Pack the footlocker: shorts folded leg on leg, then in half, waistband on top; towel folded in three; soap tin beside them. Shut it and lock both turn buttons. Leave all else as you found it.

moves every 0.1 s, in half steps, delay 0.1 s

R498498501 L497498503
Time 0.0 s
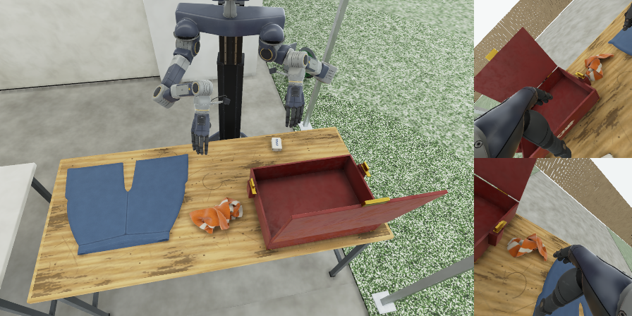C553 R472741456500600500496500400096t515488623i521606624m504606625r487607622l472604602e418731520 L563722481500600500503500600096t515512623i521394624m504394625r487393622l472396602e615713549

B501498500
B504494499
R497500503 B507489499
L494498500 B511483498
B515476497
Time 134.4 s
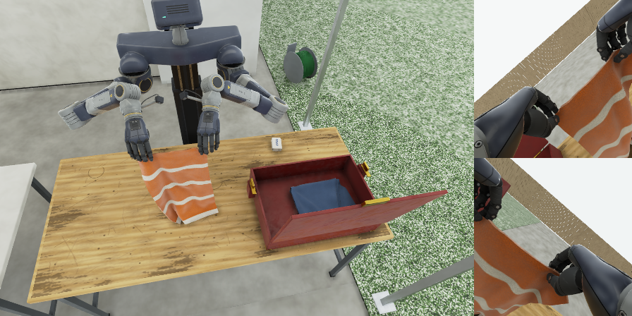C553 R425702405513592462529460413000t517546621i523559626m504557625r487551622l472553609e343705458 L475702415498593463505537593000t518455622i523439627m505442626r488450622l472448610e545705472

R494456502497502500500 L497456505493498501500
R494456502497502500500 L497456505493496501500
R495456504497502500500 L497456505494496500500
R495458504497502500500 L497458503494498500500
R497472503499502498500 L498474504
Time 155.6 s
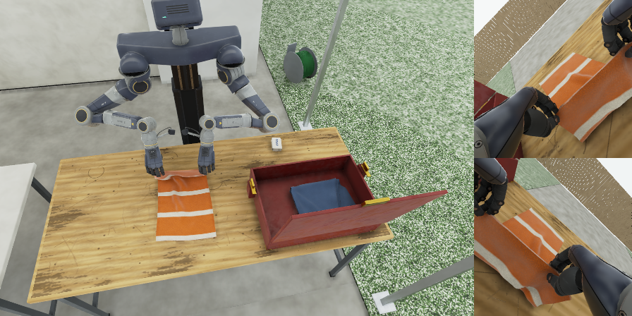C553 R416784444500600501523501403000t517546621i523559626m504557625r487551622l472553609e333738489 L468784447500600501505499600000t518455622i523439627m505442627r488450622l472448610e545747493

R505514481507502502500 L505514475506500500500
R503514479507502502500 L506516476507500499500
R505514478507502502500 L506516476507500499500
R506516479507502502500 L506514476508500501500
R505516481507504502500 L506514476508500501500
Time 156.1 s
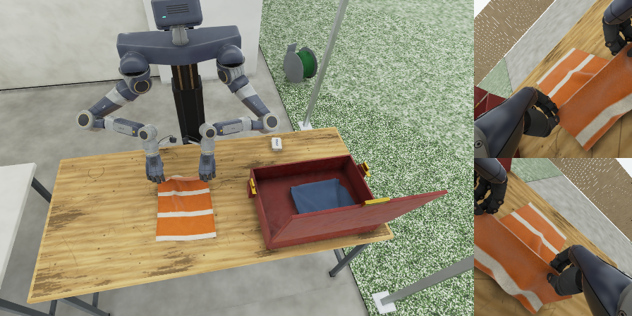C553 R417787438498600507521507402000t517546621i523559626m504557625r487551622l472553609e337740484 L469788441501600507505493600000t518455622i523439627m505442626r488450622l472448610e544745491

R505514481507504502500 L505514478507502499500
R506514482508502501500 L505516478507502499500
R503514482507502502500 L505516478506500500500
R503516482506500500500 L506514479506500500500
R504516483506500500500 L506516479506500500500
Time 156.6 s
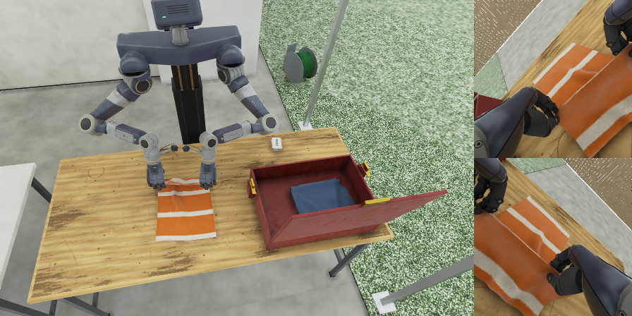C553 R418792433497599515518515403000t517546621i523559626m504557626r487551622l472553609e341741478 L470792434501599515506485599000t518455622i523439627m505442626r488450622l472448610e542745488

R504516483506500500500 L505516478504500499500
R504516483504500502500 L505516481504500499500
R504516483504500502500e512496480 L505516481506500500500e493492485
R504516483506500500500 L506516479506500500500
R503516482506500500500 L506516479506500500500
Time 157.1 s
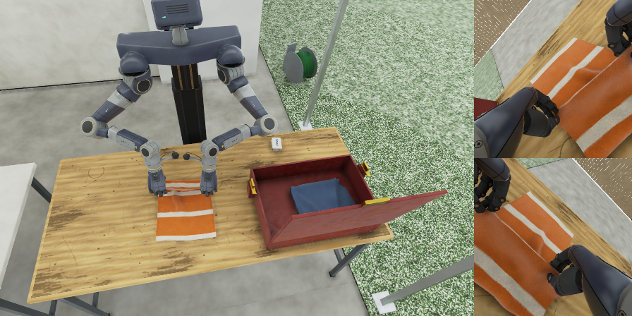C553 R419797427496598520518521404000t517546621i523559626m504557626r487551622l472553609e344741474 L471797428501598521506479598000t518455622i523439627m505442626r488450622l472448610e540744485

R503516485506500500500 L504516483506498500500
R504514486507500502500 L504516483506498498500
R502514487 L504514486506500498500
R502514487504500502500 L504512486506500500500
R502512490504500502500i496474488 L504512489
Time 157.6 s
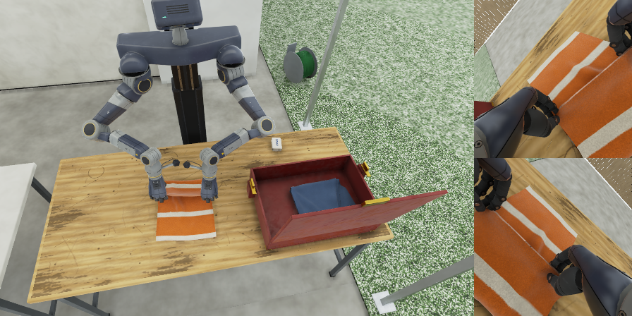C553 R420802423495596526518526405000t517546621i523559626m504557626r487551622l472553609e347742470 L472802423502596527505473596000t518455622i523439627m505443626r488450622l472448610e537743482

R502510490503500500500 L504512489502500499500
R502510490 L504512492502500499500
R502510493503500500500 L504510492503500500500
R502510493 L502510493
R502510493501500502500 L502508493
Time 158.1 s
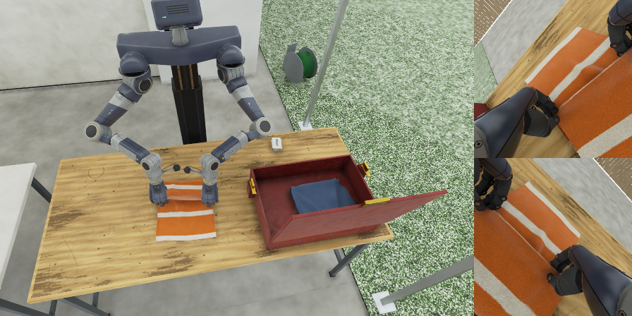C553 R421805420495596529518530406000t517546621i523559626m504557626r487551622l472553609e349742468 L473805420502596529505471595000t518455622i523439627m505443626r488450622l472448610e535743481

R502508493 L502508493503500500500
R500506494503500500500 L502508496
L502504499
R501500502500500500500
hold
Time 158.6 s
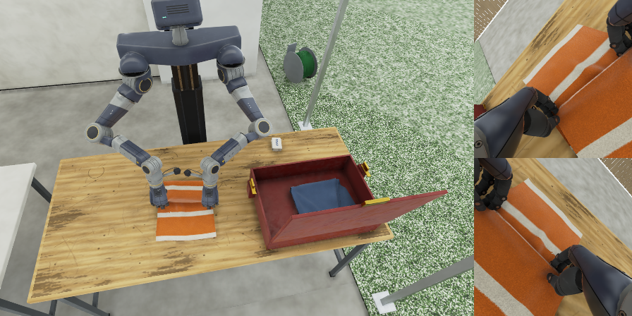C553 R421807418494595531518531407000t517546621i523559626m504557626r487551622l472553609e351742467 L473807418502595531506469595000t518455622i523439627m505443626r488450622l472448610e533743480

R500500503
hold
hold
hold
R498500501
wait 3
R502498499t503529482i496476489r500501500l501501500 L503500497t503468481i497527488m500513493r500499500
R502498496t501514494i497485495m500494497r500504500l500504500 L503500495t500484492i498517494m500507496r500495500l500496500
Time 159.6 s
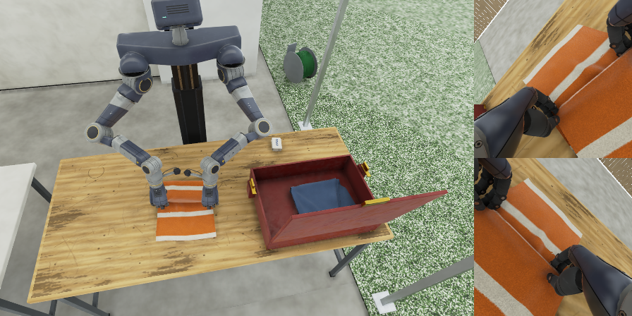C553 R421807418494595530518531407000t517546621i523559626m504557626r487551622l472553609e351743467 L473807418501595531506469595000t518455622i523439627m505443626r488450622l472448610e533743480

R502498493497500500500t498495501i497496498m500500499r500507500l500507500 L502498493499500498500t498503500i499506497m500500498r500492500l498492500
R502498493t498488503i497501500m500503500r500508500l500507500 L502498493497500500500t498510502i500502499m500498499r500491500l500491500
R500498494t498484503i499503499m500505500r500508500l500508500 L503498495t497514502i499498499m500496499r500492500
R500498497t499486503r500505500l500505500 L503498497t497512502i499498499l501495500
R503498497t500492501i500505500m500505500r500505500l500506500 L500498497t499509501i499495500m500495500r500494500l500494500
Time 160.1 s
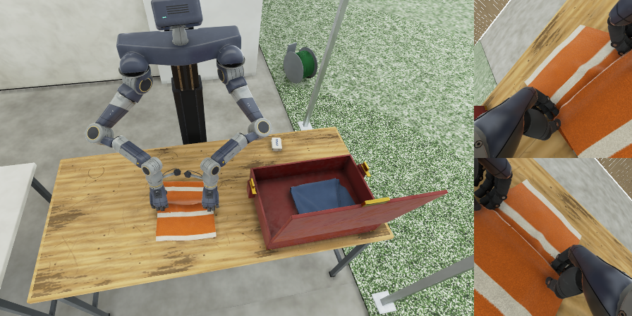C553 R421807416494595529518530406006t515538623i521559625m504559625r487559622l472560609e351742466 L474807416502595530505470595006t516462624i522441626m504441625r488441622l472440610e533743479

R503498497497500500500t500498500 L500498497497500500500t500503500
R500498497t500498499i500504500m500504500r500505500l500505500 Lt501503499i500495500m500495500r500495500l500494500
Rr500503500l500503500 L501498502m500497500
R500498500t500496500i500505500m500505500r500505500l500505500 L500498500t500504500i501495500m500495500r500495500l500495500
R502498499499500498500l500503500e499494496 L500498500498500501500t500504500l500496500e502494496
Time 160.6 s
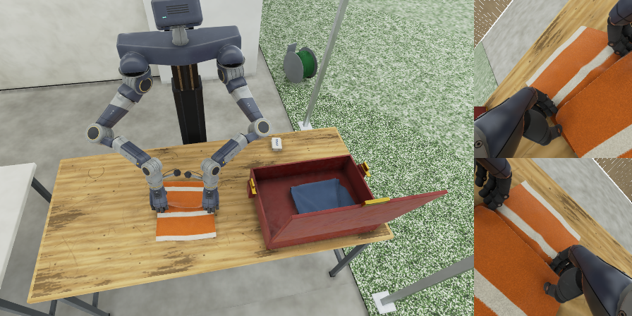C553 R421807415494596528518529406024t515527624i521566625m504566625r487567622l472569609e352742466 L474807415502596529505471596025t515473624i521434625m504433625r488433622l472431610e533743479

R501498502497500500500t500495500i500505500m500505500r500505500l500505500 Lt500505500i500495500m500495500r500495500l500495500
R500496503497500500500m500503500r500503500l500503500 L501498502497500500500t500504500
R501490504494500500500t500496500i500503500m500503500r500503500l500503500 L501490504494500500500i500497500m500497500r500497500l500497500
R500482506490500498500t500497500i500502500m500502500r500502500l500502500 L501480507490500501500t500502500i500498500m500498500r500498500l500498500
R499472508487500498500i500502500m500502500r500502500 L499472508487500500500
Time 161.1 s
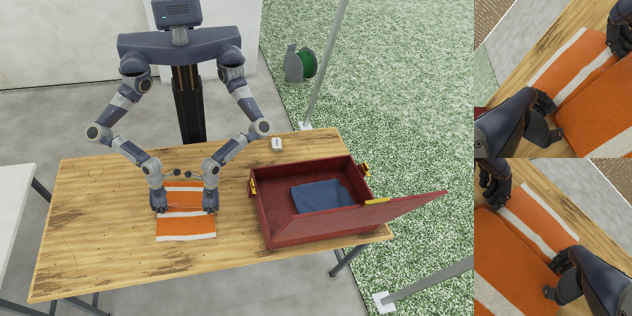C553 R421807415495596527518527405035t515522624i521572625m504572625r487573622l472575609e351742466 L474807415502596527505473596036t515479624i521428625m504428625r488427622l472425610e534742479

R499466508487500498500t500498500i500502500m500502500r500502500l500502500 L498466510487500500500t500502500i500498500m500498500r500498500l500498500
R498466507487500498500 L501466510487500500500
R500470506487500498500i500501500m500501500r500501500 L501470510487500500500t500502500
R500476506481500495500 L501478510480502501500i500499500
R499482508474498493500t500499500i500501500m500501500r500501500l500501500e479508534 L499484511473502502500i500499500m500499500r500499500l500499500e521512532
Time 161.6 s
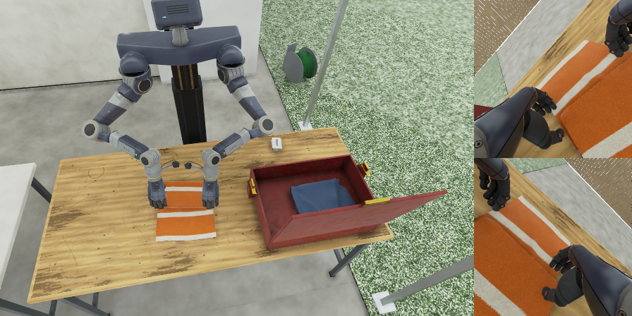C553 R421798416497599514518514403041t514519624i521575625m504575626r487576622l472577609e347742470 L474798416501599514506486599041t515481624i521425625m504425625r488424622l472422610e538743483

R498486510469496495500e479512541 L498486513469502503500e520516536
R498488510468498493500t501498500i500501500m500501500r500501500l500502500e483518548 L495486512467504501500t500501500i500499500m500499500r500499500l500499500
R498488507469498492500e485522554 L495488512469504503500
R498490507469498492500i500501500m500501500r500501500e488524557 L493490511469502503500t500502500i500499500m500499500r500499500l500499500
R497492505468498493500t500499500 L493492511469502503500
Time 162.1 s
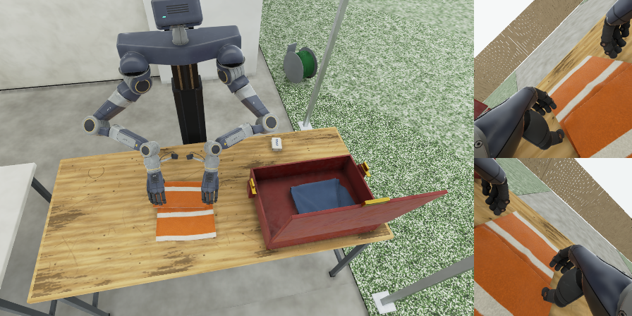C553 R421794416504599486520486403044t515517624i521576625m504576626r487577622l472579609e342746483 L473794418499599486508514599044t515482624i521424625m504424625r488423622l472421610e543748493

R497494505468496493500i500501500m500501500r500501500l501501500 L492494509467502501500i500499500m500499500r500499500l501499500
R495496507469496495500r500501500 L492496509467502501500
R498498507471498493500 L492498509470502502500
R498498504481498495500 L495498507481502503500
hold
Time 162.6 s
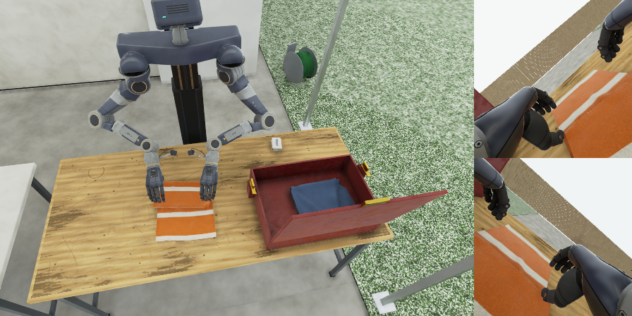C553 R420793416510591461521460411046t515516624i521577625m504577626r487578622l473580609e341753501 L471793419496591460509540591046t514484624i521423625m504423625r488422622l473420610e542758507

R500500500
hold
hold
hold
hold
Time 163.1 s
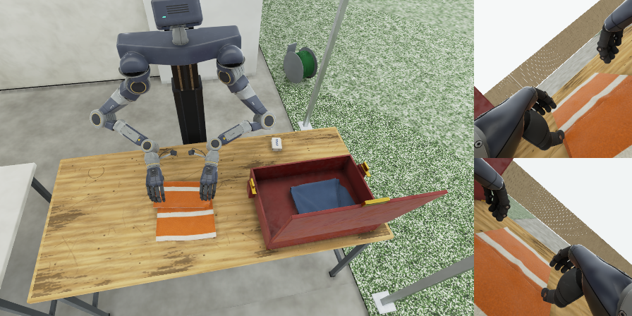C553 R420793416511589456521454414046t515516624i521577625m504577626r487578622l473580609e341754503 L470793419495589455510545589046t514484624i521423625m504423625r488422622l473420610e542758509

R500498503
hold
hold
B499500500
B491500500
B477500500
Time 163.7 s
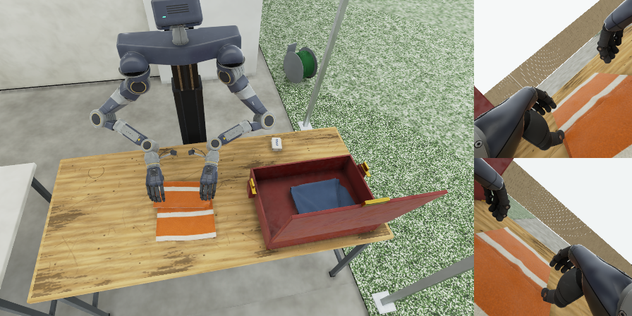C553 R420793416511589456521455413046t515516624i521577625m504577626r487578622l473580609e341753503 L470793419495589455510545589046t514484624i521423625m504423625r488422622l473420610e542758509

B461500500
B451500500
B447501500
B450501500
B460500500
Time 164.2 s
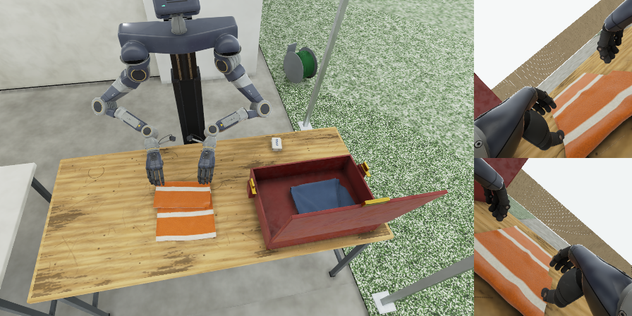C553 R416792441511589455521454414046t515516624i521577625m504578626r487578622l473580609e337753524 L466792443495589455510546588046t514484624i521423625m504423625r488422622l473420610e538758530

B475500500
hold
hold
hold
hold
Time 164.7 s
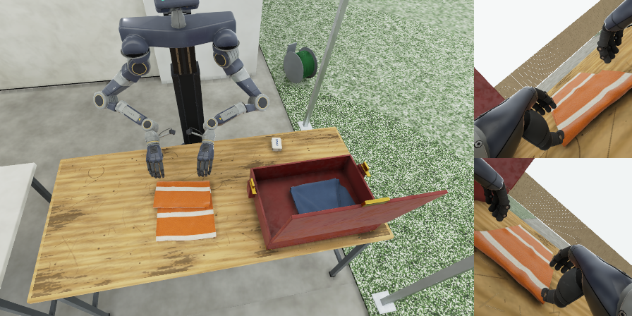C553 R415793448511589456521454414046t515516624i521577625m504578626r487578622l473580609e336754535 L464793451495589455510545589046t514484624i521423625m504423625r488422622l473420610e536758541

hold
hold
hold
hold
hold
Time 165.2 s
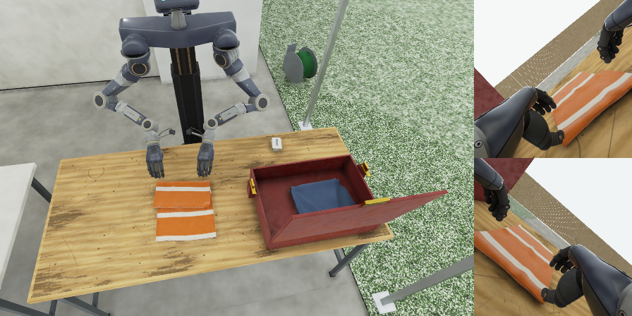C553 R414792449511589456521454414046t515516624i521577625m504578626r487578622l473580609e336753535 L464793451495589455510545589046t514484624i521423625m504423625r488422622l473420610e536758541

hold
R499512498510500502500t500501500i500499500m500499500r500499500l500499500 L500512497510500499500t501499500r500501500l500501500
R498524491519500505500i499500500r500498500l500497500 L502524493519500497500t501493500i500503500m500502500r500502500l500502500
R498528486524502506500t500508499i500496499m500498499 L504528489523502496500t500498500i500502500l500501500
R501526489524502506500t500503500i500497500m500497500r500497500l500497500 L502526487524502498500t501490499i500506500m500503500r500503500l500503500
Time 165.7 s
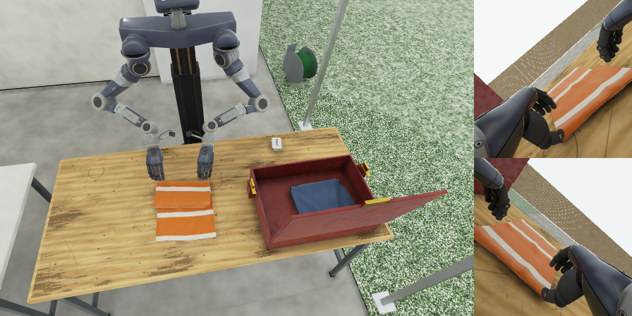C553 R414796447509593464522463410045t515517624i521577625m504577626r487577622l473578609e335752530 L465797450496593463510537592042t515480624i521424625m504424625r488423622l473421610e536757538

R499524493521500506500t500510498i500495499m500496499 L502524490524500498500t500501500i500502500r500502500l500501500
R499522493521500506500t500500501i500499500m500497500r500497500l500498500 L500522494523500496500t500492499i500505499m500503499r500503500l500503500
R500520494524502506500t500505500i500498500 L500520497521500498500t499502501i499500500m500502500l500501500
R500520497522502505500t501513497i500493499m500497499 L499518496521502498500t500495500i500503500r500501500l500502500
R500518500513500502500t500497500i500500501m500500501 L500518497t500504501i500499501e497484474
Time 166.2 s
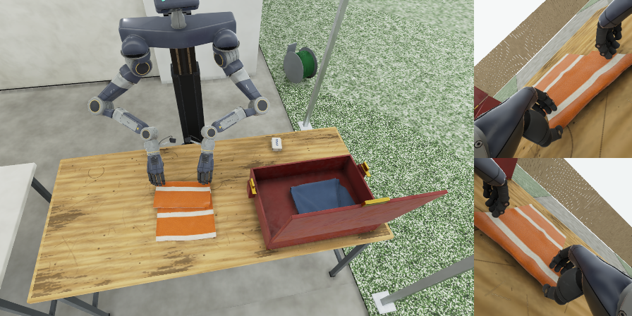C553 R414803446503599486522485404032t515525624i521572625m504572625r487573622l473576609e337748517 L465804448498599485512515598033t515476624i521429625m504427625r488427622l473424610e535751527

R501516502m500501501 L501516502504500499500
R500514503 L501514504i500498500
R500514503 L500514503
R501514502 L501514502
R501512502 L501512502
